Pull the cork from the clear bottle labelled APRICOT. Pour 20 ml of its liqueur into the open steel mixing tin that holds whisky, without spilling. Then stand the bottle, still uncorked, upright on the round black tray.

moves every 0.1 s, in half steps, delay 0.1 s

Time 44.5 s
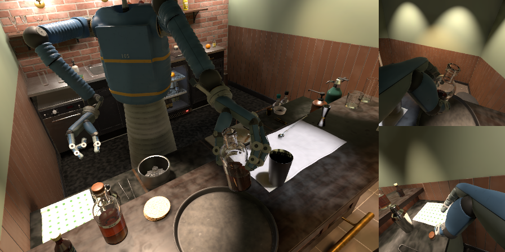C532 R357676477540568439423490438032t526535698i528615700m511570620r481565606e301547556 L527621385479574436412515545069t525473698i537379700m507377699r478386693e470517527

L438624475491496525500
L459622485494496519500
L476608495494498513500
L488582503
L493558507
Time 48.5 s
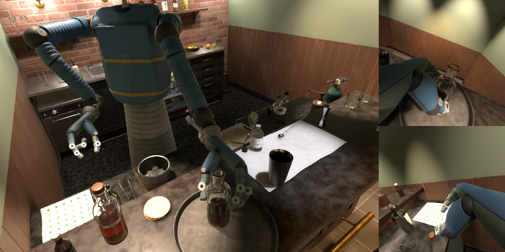C532 R358676477540568439423490438032t526535698i528615700m511570620r481565606e301547556 L513656378469566432409501542072t526475698i537378700m507376699r478385694e470548521

Lt501507500i500495500m500494500r500491500
Lt500514500i500485500m500486500r500480500
Lt500516500i500482500m500483500r500478500
Li500488500m500489500r500483500
Lt500504500m500497500
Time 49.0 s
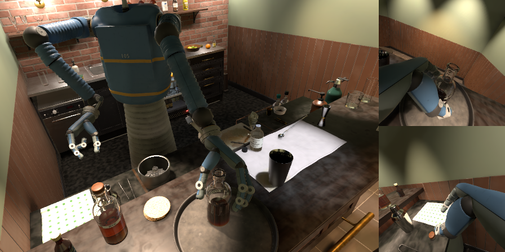C532 R357676477540568439423490438032t526535698i528615700m511570620r481565606e301548556 L513656378469566432409501542106t527491698i537359700m507359699r478362694e470548521

Lr500497500
hold
L501492508
L504488517
L511482531
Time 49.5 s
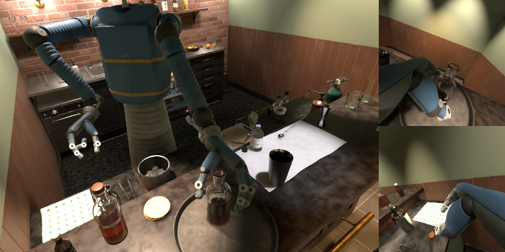C532 R358676477540568439423490438032t526535698i528615700m511570620r481565606e301548556 L514656379469566432409501542109t526493698i537358700m507358700r478357694e470548521

L518474550
L526464569
L534452588
L537442599
L539432603
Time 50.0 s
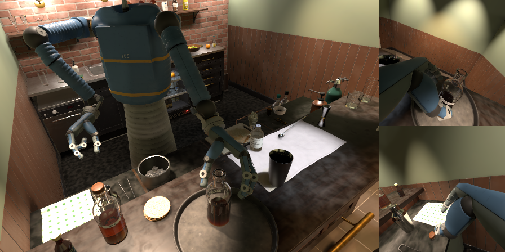C532 R358676477540568439423490437032t526535698i528615700m511570620r481565606e301548556 L519650389470566431409502541109t526493698i537358700m507358700r478357694e471537522

L537426601
L537420599
L534418592
L531424582
L524434569
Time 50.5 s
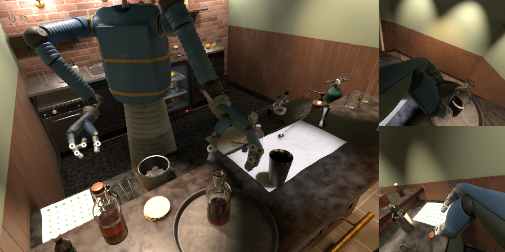C532 R358676477540568439423490437032t526535698i528615700m511570620r481565606e301548556 L527636408470566431409502541109t526493698i537358700m507358700r478357694e478516528

L518448552
L512462538
L505476523
L501486512
hold
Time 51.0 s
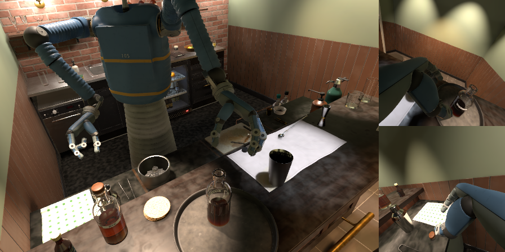C532 R358676477540568439423490437032t526535698i528615700m511570620r481565606e301548556 L531629416469566432409501542109t526493698i537358700m507358700r478357694e483503534

hold
hold
hold
hold
R498496504
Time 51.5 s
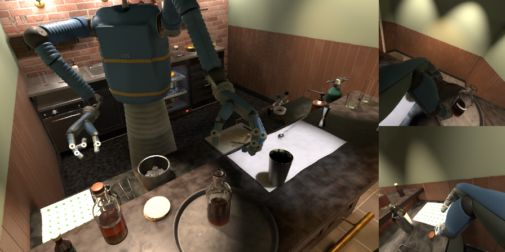C532 R358676477540568439423490437032t526535698i528615700m511570620r481565606e301548556 L531628416469566432409501542109t526493698i537358700m507358700r478357694e484503535

L496494502
hold
hold
hold
hold
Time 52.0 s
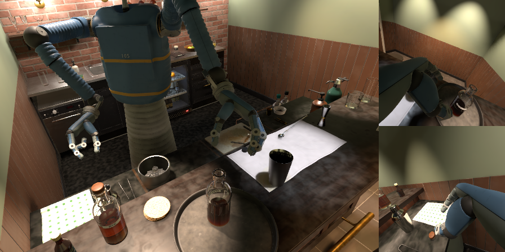C532 R358676477540568439423490438032t526535698i528615700m511570620r481565606e301547556 L530628416469566432409501542109t526493698i537358700m507358700r478357694e484503535

hold
hold
hold
hold
hold
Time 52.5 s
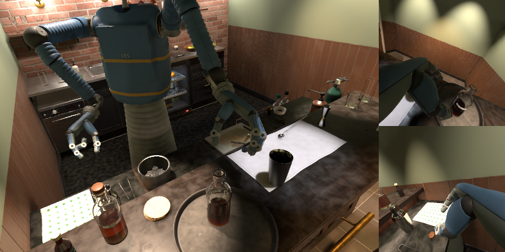C532 R358676477540568439423490438032t526535698i528615700m511570620r481565606e301547556 L530628416469566432409501542109t526493698i537358700m507358700r478357694e484503535

hold
hold
hold
hold
hold
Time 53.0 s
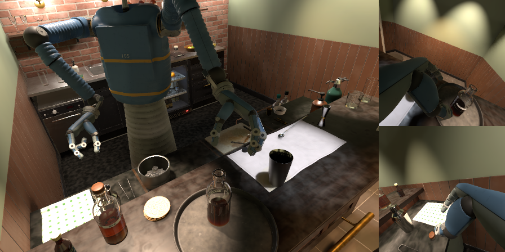C532 R358676477540568439423490438032t526535698i528615700m511570620r481565606e301547556 L530628416469566432409501542109t526493698i537358700m507358700r478357694e484503535

hold
hold
hold
hold
hold
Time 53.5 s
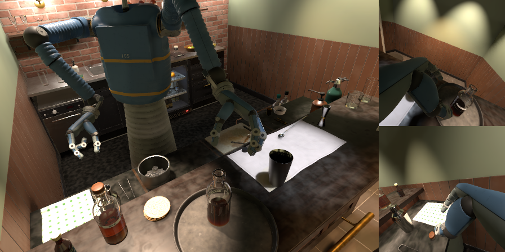C532 R358676477540568439423490438032t526535698i528615700m511570620r481565606e301547556 L530628416469566432409501542109t526493698i537358700m507358700r478357694e484503535

done
